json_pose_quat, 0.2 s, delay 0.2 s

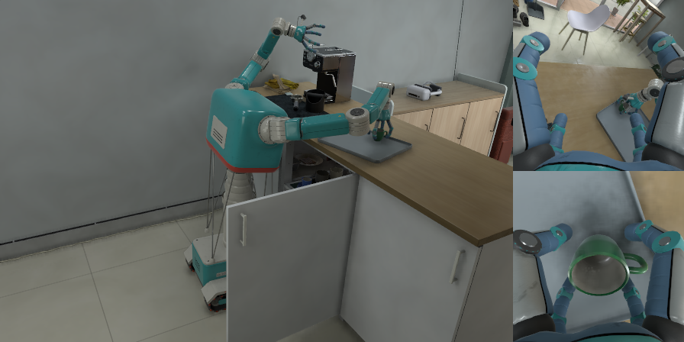R 579 -287 885, 0 0 -100, 57 -82 0, 72, tips 0 -43 123, 43 0 123, 0 43 123, -43 0 123. L 489 164 1247, 84 -48 -24, 10 -31 95, 120, tips 0 67 123, 66 0 123, 0 -66 123, -67 0 123. Base. Camera -745 -1855 1618, 37 82 -43, 92 -40 3
{"right": {"position": [0.579, -0.287, 0.885], "rotation": [0.000, -0.954, -0.301, 0.002], "gripper": 0.072, "thumb": [0.000, -0.043, 0.123], "index": [0.043, 0.000, 0.123], "middle": [0.000, 0.043, 0.123], "ring": [-0.043, 0.000, 0.123]}, "left": {"position": [0.489, 0.164, 1.247], "rotation": [0.494, 0.722, 0.318, 0.366], "gripper": 0.120, "thumb": [0.000, 0.067, 0.123], "index": [0.066, 0.000, 0.123], "middle": [0.000, -0.066, 0.123], "ring": [-0.067, 0.000, 0.123]}, "base": [0.000, 0.000, 0.000]}

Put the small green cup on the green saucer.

{"right": {"gripper": 0.062, "thumb": [0.000, -0.038, 0.123], "index": [0.038, 0.000, 0.123], "middle": [0.000, 0.038, 0.123], "ring": [-0.038, 0.000, 0.123]}, "left": {"position": [0.488, 0.164, 1.247], "index": [0.067, 0.000, 0.123], "middle": [0.000, -0.067, 0.123], "ring": [-0.066, 0.000, 0.123]}}
